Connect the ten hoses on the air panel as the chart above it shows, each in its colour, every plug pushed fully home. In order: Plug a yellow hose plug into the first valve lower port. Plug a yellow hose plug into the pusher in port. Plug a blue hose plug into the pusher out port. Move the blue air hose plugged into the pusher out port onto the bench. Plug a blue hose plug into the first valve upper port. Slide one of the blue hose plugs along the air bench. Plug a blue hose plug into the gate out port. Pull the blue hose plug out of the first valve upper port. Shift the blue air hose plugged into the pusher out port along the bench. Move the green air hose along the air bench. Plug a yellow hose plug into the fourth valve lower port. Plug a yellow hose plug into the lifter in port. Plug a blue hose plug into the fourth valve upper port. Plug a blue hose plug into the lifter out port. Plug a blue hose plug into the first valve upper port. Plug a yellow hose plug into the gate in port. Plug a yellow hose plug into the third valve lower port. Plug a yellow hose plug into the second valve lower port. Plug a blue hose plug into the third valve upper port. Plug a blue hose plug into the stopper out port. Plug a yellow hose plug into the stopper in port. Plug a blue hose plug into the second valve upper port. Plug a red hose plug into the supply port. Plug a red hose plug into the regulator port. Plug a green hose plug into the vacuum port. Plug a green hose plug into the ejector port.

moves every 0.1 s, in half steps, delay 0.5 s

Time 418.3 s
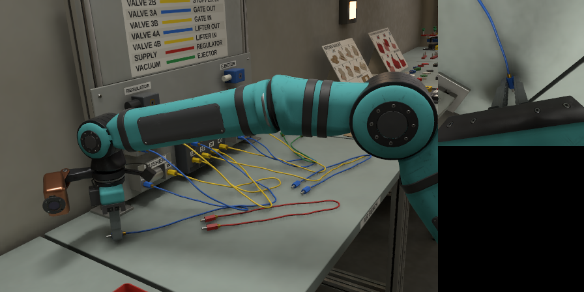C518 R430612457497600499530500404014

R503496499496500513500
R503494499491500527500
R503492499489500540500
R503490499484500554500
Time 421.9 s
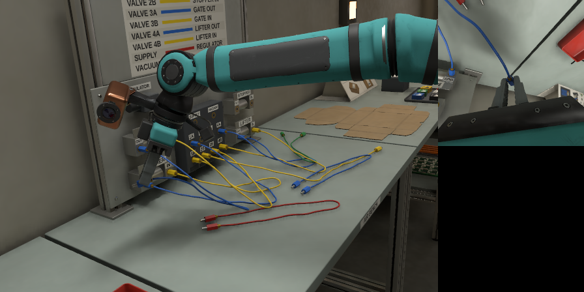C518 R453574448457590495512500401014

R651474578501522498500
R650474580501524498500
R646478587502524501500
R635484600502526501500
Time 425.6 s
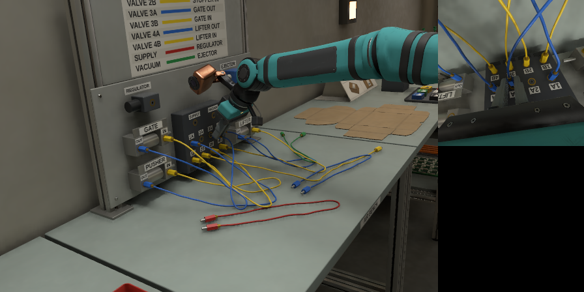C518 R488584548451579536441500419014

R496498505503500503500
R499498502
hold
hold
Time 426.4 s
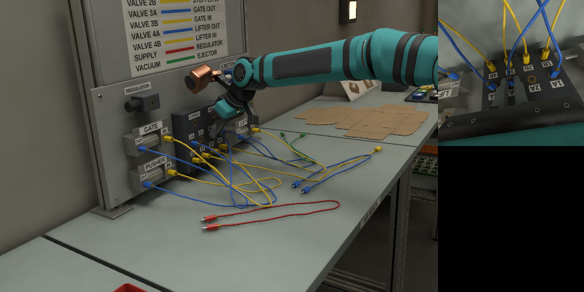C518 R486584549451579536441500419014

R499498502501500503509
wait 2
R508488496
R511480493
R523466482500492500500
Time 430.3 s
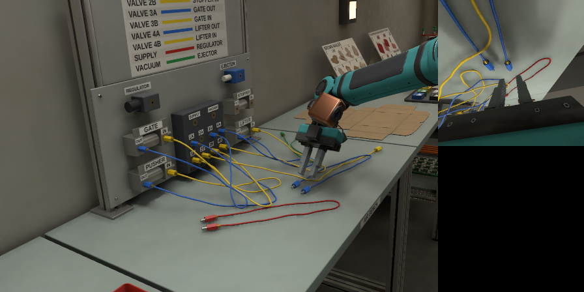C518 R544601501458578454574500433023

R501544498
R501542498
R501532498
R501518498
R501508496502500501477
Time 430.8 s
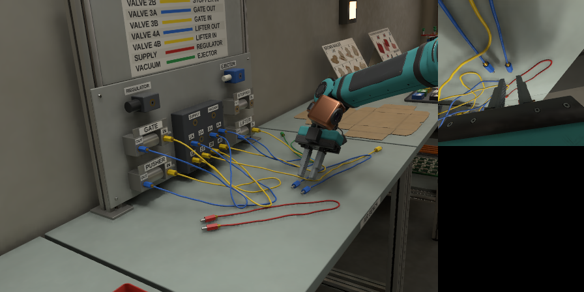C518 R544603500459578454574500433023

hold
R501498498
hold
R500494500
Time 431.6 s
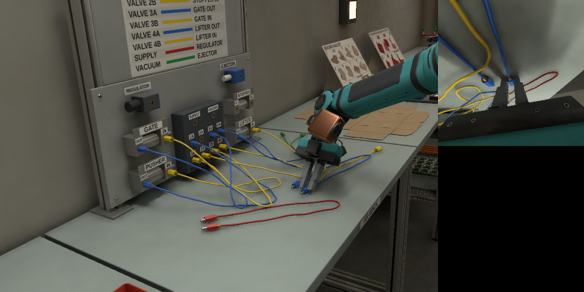C518 R544611500459579454574500433014

R487382540500548500500
R475380574500562500500
R462394607499572502500
R457408627501574503500
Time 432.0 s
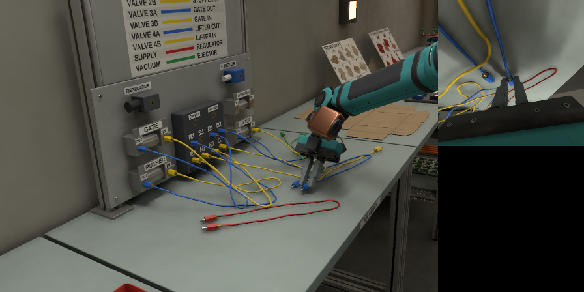C518 R544608500459579455574500433014

R454424638501576503500
R452436644502576501500
R450452650502578501500
R449464654504578501500
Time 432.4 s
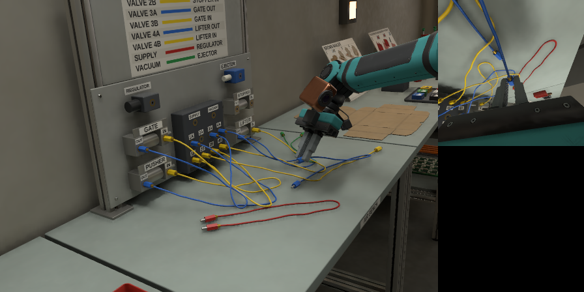C518 R541589508449579467553499415014

R450476656504578501500
R448486656504578501500
R444490643504574501500
R439494625504568501500
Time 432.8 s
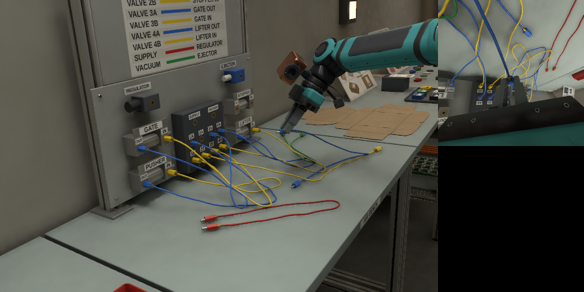C518 R534577530440579491513498401014

R444494591506554502500
R455496559504538501500
R472496528
hold
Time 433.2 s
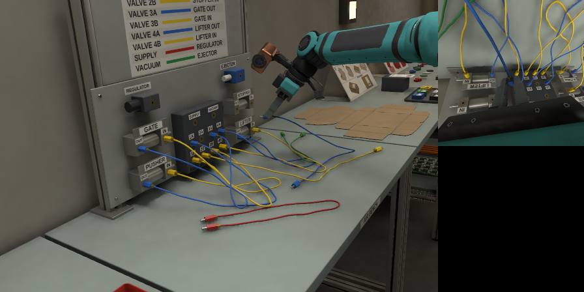C518 R524573559443580520464498407014

R497498501502502501500
hold
hold
hold
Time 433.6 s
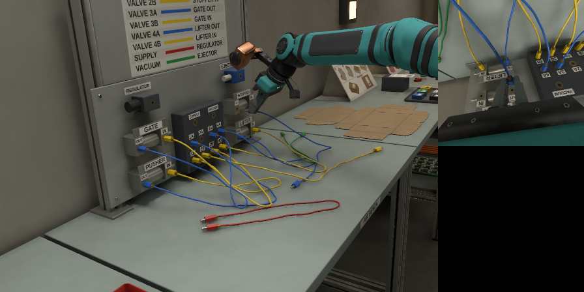C518 R516573571449579535443499418014

hold
R492496510
R482494521500502500500
R475496530
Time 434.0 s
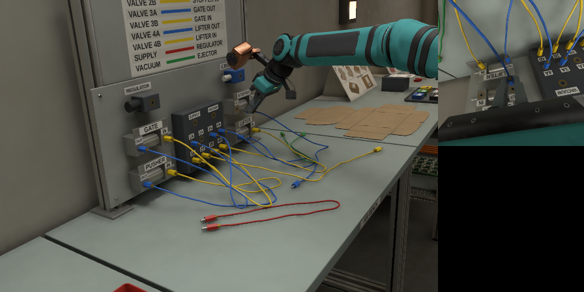C518 R515573572450579536441500419014

R474498527
R476496521
R480494516502500501500
R483496513
R485498512
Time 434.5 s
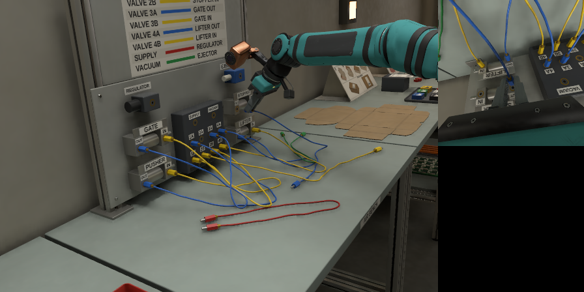C518 R513572574450579536441500419014

R485498512
R485498512
hold
hold
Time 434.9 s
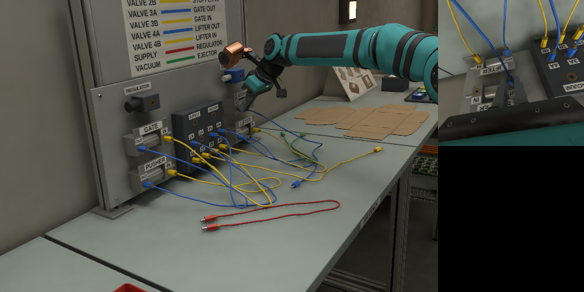C518 R509572578450579537441500420014

R497498503
R499498502
R500498500
hold
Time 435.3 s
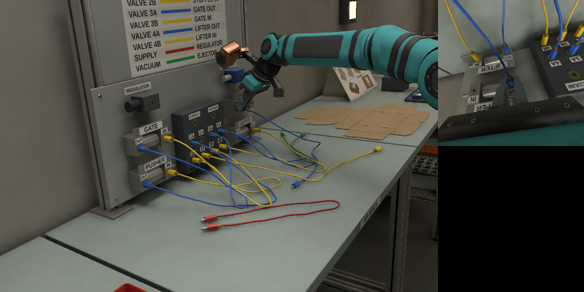C518 R507572579451579536441500419014

hold
hold
R499498502502500501515
R499498502500500500509
hold
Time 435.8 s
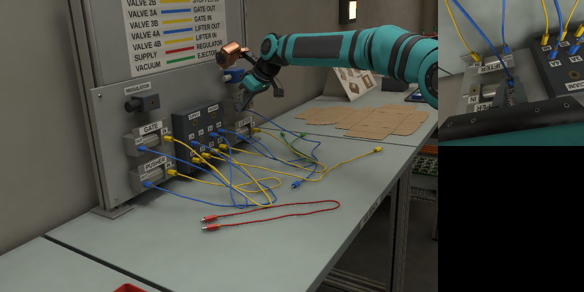C518 R507572579451579536441500419014

hold
R506490496
R509480491
R526470485502508501500
R549460480502522501500
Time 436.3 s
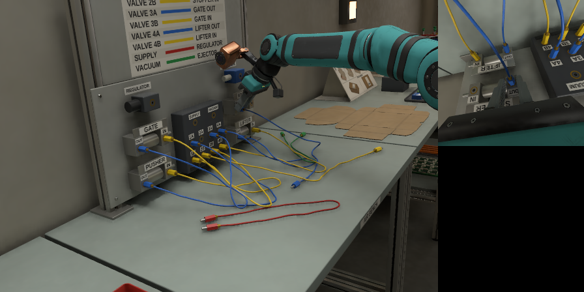C518 R507573580451579536441500419023

R581468479502540501500
R614494481500556500500
R640522486500568500500
R652540488500576500500
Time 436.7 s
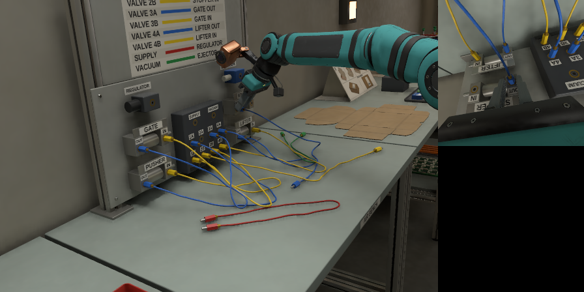C518 R508571579451579537440500420023

R656544487500578500500
R654544486501578498500
R656544487501578498500
R657544485501578498500
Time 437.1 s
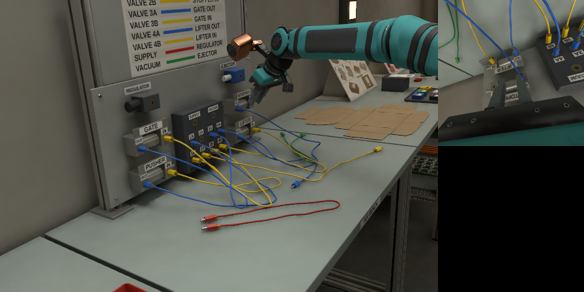C518 R521568576460579547424500435023

R657544485501578498500
R658544483501578498500
R658546483501578498500
R656546482501580496500
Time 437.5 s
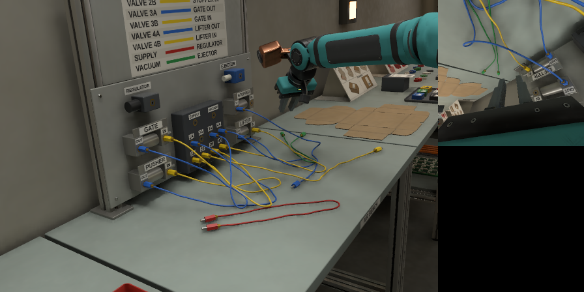C518 R549576574486579560402499479023

R656546482499580496500
R656544482499580497500
R649546482499576497500
R637546482499572497500
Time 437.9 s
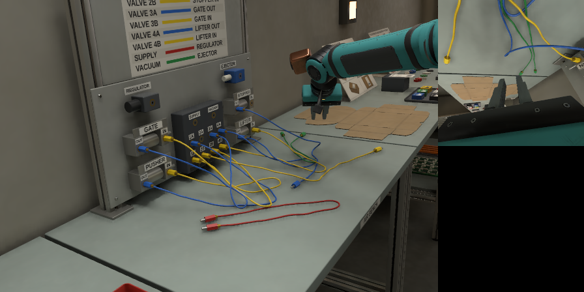C518 R572583572510579561402499517023

R609546484499562496500
R569544489499546497500
R534536492499528497500
R512522496499514497500
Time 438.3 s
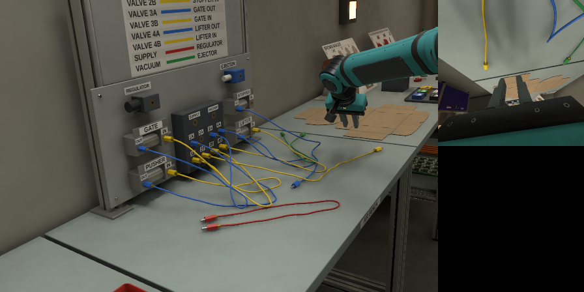C518 R598591570535579550419499558023

hold
hold
hold
hold
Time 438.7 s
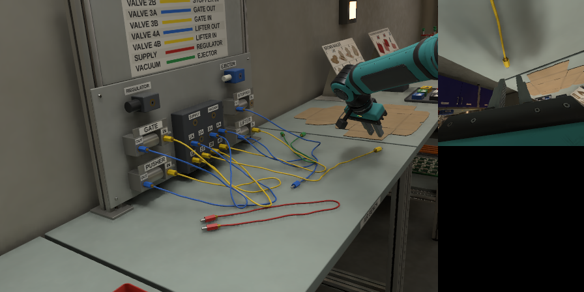C518 R615599567551579535444500583023

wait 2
R499510497502500501500
R499522497501500503500
R499538497
R499544497
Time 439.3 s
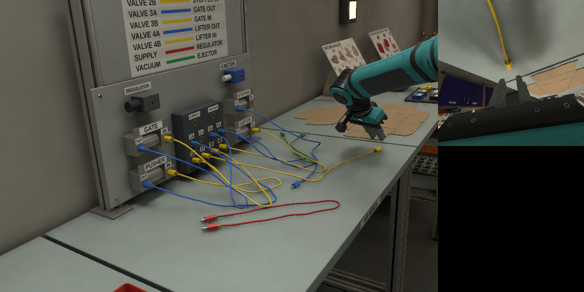C518 R615601567552578533446501584023

R499542497
R499534497
hold
R501506498500500500477
R501500498
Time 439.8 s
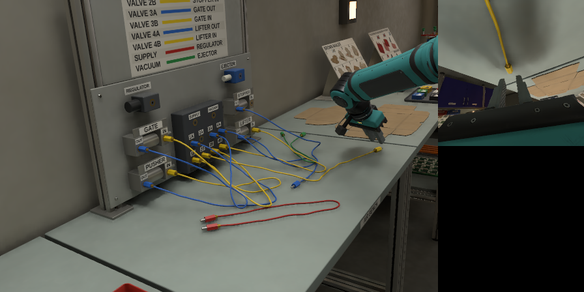C518 R615604567552579534446500584023

hold
hold
R501496498
R501484498
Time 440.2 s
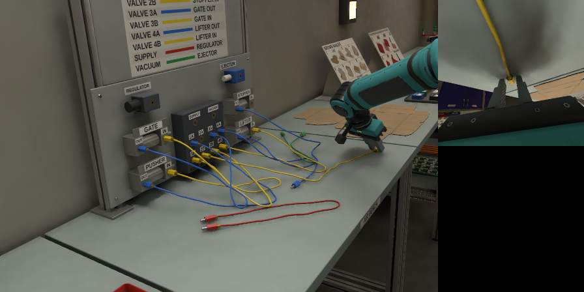C518 R615610567552579534446500584023

R499464497500496500500
R496426499500482500500
R489392503502464501500
R461374510502444501500
R429374518502428501500
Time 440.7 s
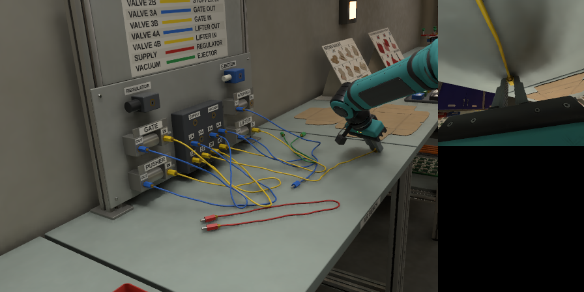C518 R615611567552579534446500584014

R392388525502418501500
R372400531502414501500
R358412533501412503500
R353424535501412503500
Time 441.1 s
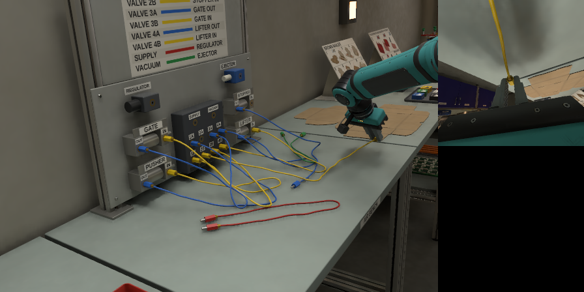C518 R614599567547579539436500577014

R348444533501412503500
R345460535501412503500
R341478533501412503500
R341492535499412502500
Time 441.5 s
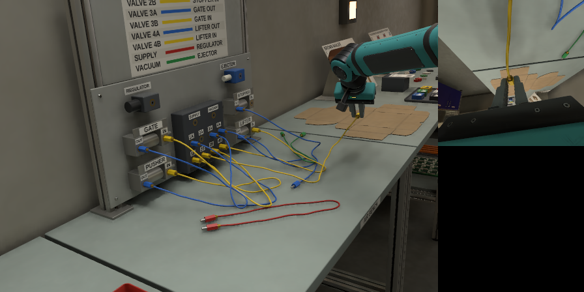C518 R597580572525579556409500541014

R339504535499412502500
R341508535499414504500
R351510536499418504500
R367508540499424504500
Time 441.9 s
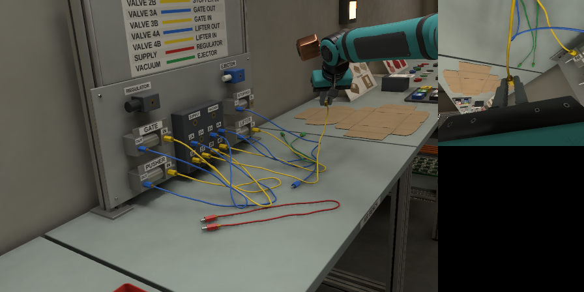C518 R572571577496579561400501492014

R397504537499440502500
R431502530499456502500
R463500517
hold
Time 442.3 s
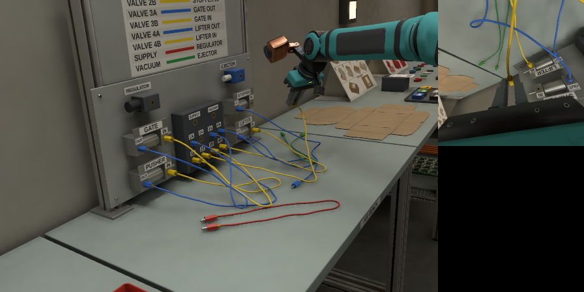C518 R543572584464579549419501441014

R496498501499496502500
hold
hold
hold
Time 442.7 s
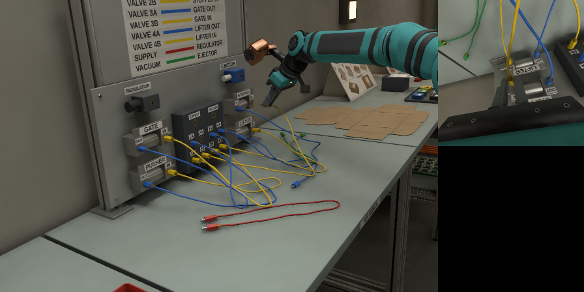C518 R529573589452579538439500421014

hold
R492494510
R484494522503502499500
R476494528
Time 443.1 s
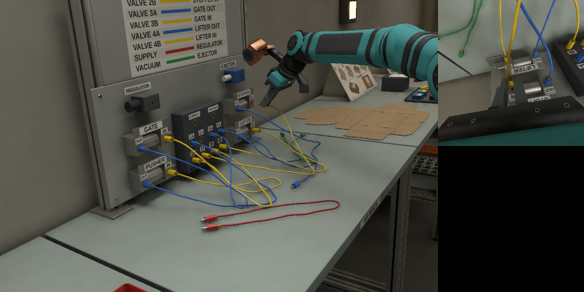C518 R528573590450579536441499419014

R475496525
R477494520
R480496516
R483494513
R485496512
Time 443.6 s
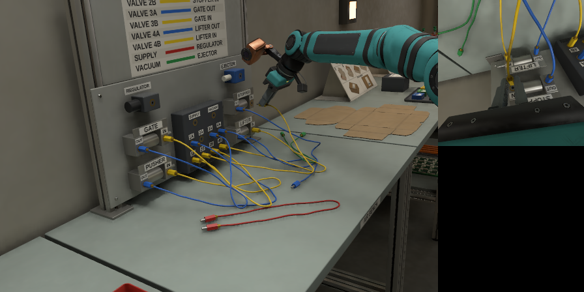C518 R526573593451579536441500420014

R485496512
R485496512501500503500
hold
hold
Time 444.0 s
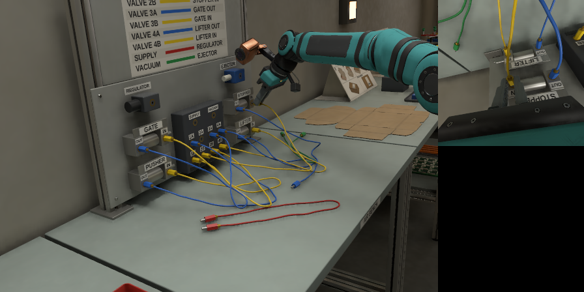C518 R522572596451579537440500420014

R497498503
R500498500
hold
hold
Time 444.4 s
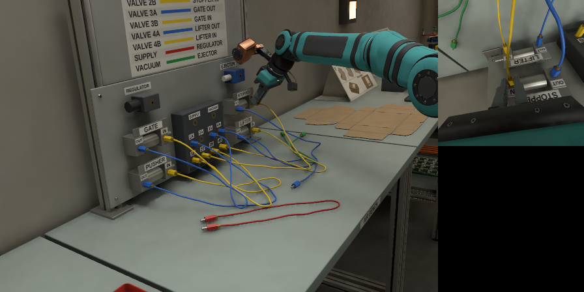C518 R521572597451580536441500419014

hold
R498496499502500501515
R498496499502500501509
hold
hold
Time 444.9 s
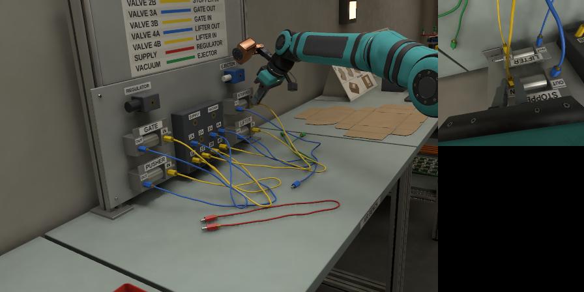C518 R521572597451579536441500419014

R506490496
R511480493
R520468477500494500500
R534458456500480500500
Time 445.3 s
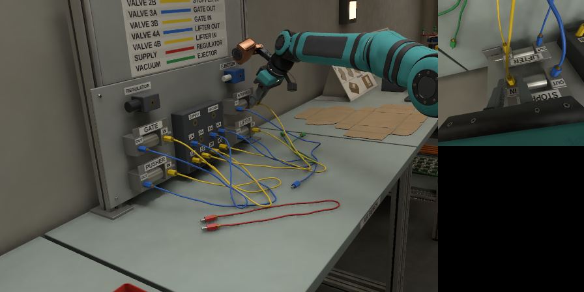C518 R520572597451579536441500419023

R544468424500464500500
R554494396499448502500
R556520371499438502500
R559534362499432502500
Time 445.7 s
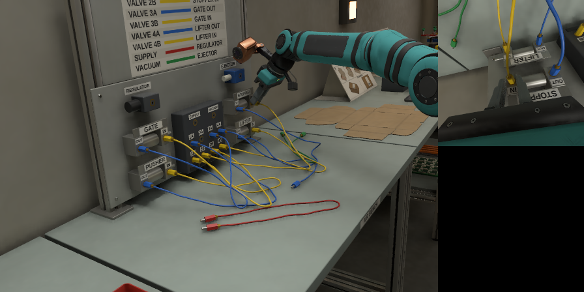C518 R521571597451579537441500419023

R558540357498430499500
R556542357498430499500
R551544355498430499500
R541548351498428499500
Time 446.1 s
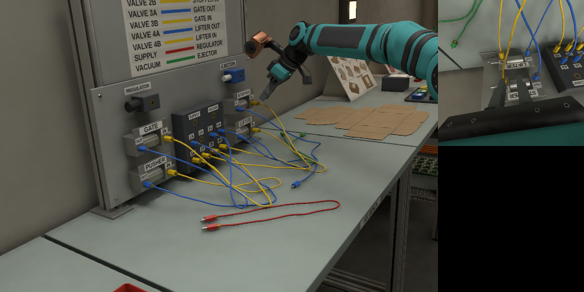C518 R528567584444579526459501409023

R529552351498428499500
R513558353496428499500
R501562353496430499500
R489566355496430499500
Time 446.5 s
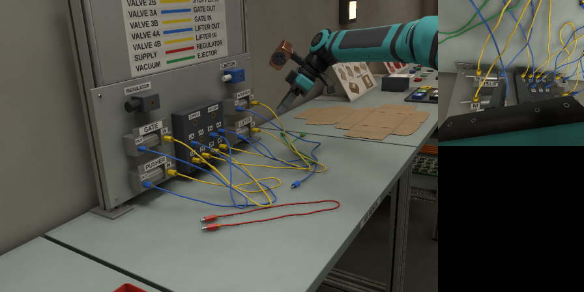C518 R538574561438578503497501400023

R485568362499432497500
R484566377499436497500
R488562403499448497500
R492552441498462499500
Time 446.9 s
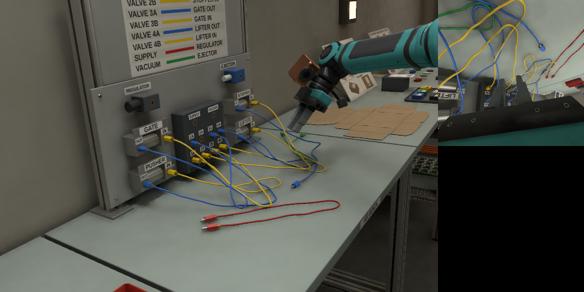C518 R542584534443578476541501409023

R497538472498478499500
hold
R501506496498496499500
hold
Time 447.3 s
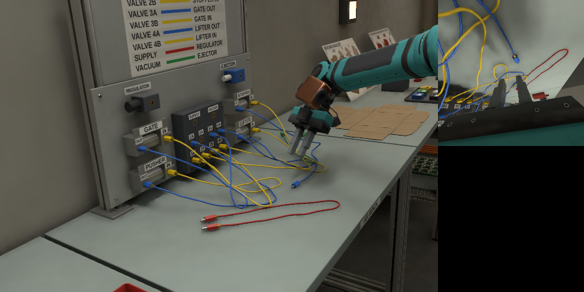C518 R540595513456579457571501429023

hold
hold
hold
hold
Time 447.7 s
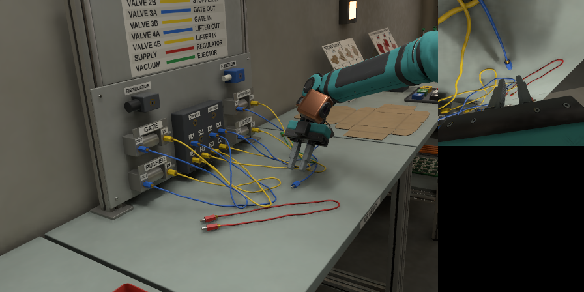C518 R539601510460578452577500436023

R501512498
R500524500501500498500
R500540500
R500546500503498499500
R503542499
R503534499
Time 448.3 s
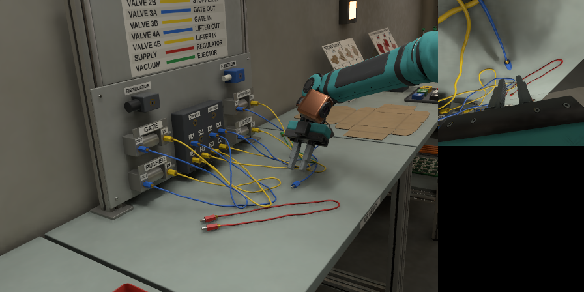C518 R539600510460578452577500436023

R503518499
R501508498500500500477
hold
hold
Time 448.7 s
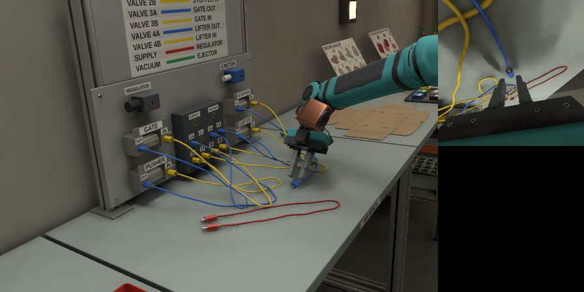C518 R539607510461579452578500437023

hold
R503496499
R503486499
R501468498500504500500
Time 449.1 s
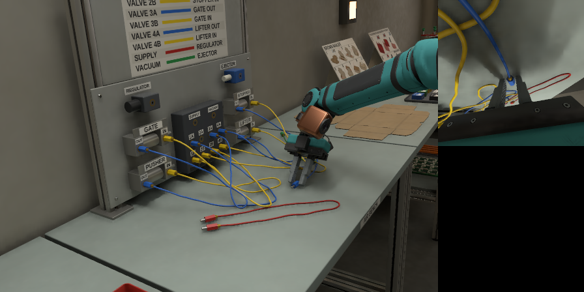C518 R539611510461579452578500437014

R498438499500516500500
R493410502500532500500
R471398511500552500500
R444402521500566500500
R415418533500574500500
R398430540501578503500
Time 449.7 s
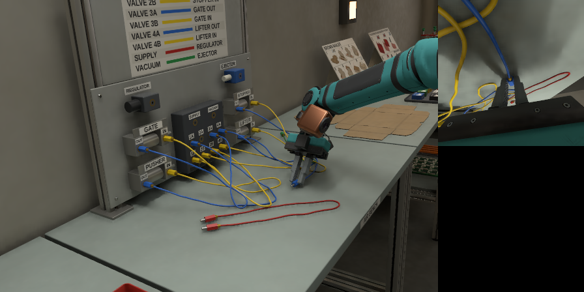C518 R539609510461579452577500437014

R391442544503580503500
R385450546503580503500
R385458548503580503500
R383466547503580503500
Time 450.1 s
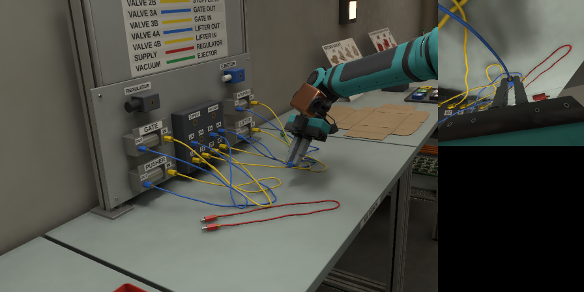C518 R536595512452579463560499420014

R383474547503580503500
R385480546503580503500
R399494544503574503500
R415508539503568503500
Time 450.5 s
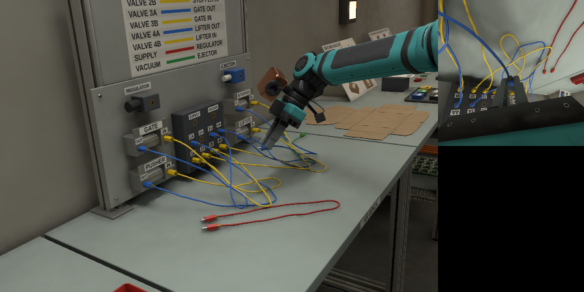C518 R516584520440580491514499401014

R442522529504552501500
R465524518502536501500
R484520509502518501500
hold
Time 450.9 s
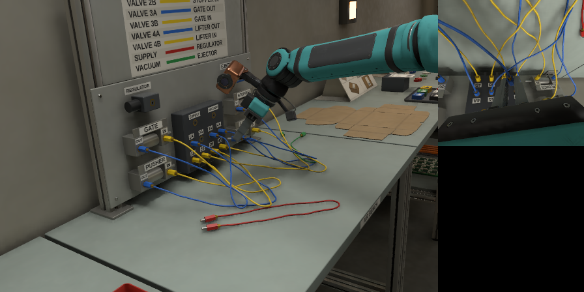C518 R497580528442580519468499405014

hold
hold
hold
hold
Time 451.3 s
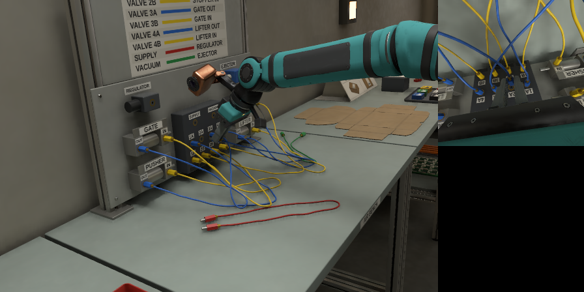C518 R487583533449579534444500417014

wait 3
R504496499
hold
R504496499500502500500
hold
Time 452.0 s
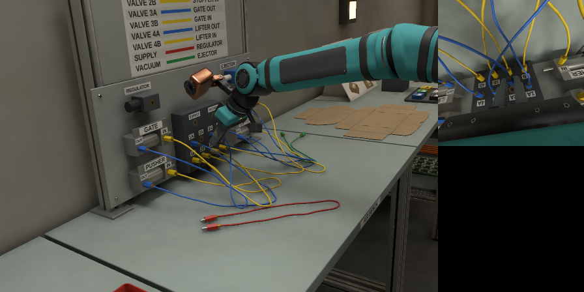C518 R486584533450579536441500419014

hold
hold
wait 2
R492494510
R485494520
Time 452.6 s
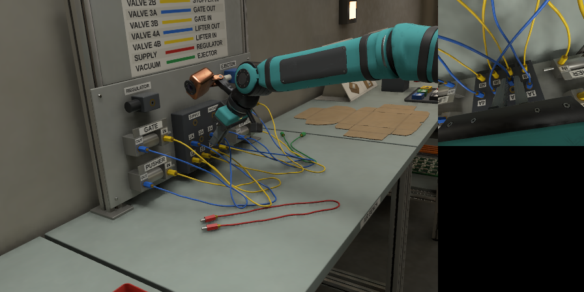C518 R486584533451579537441500419014

R476494528
R477496526
R478494520
R480496515
R483494513
R485498512
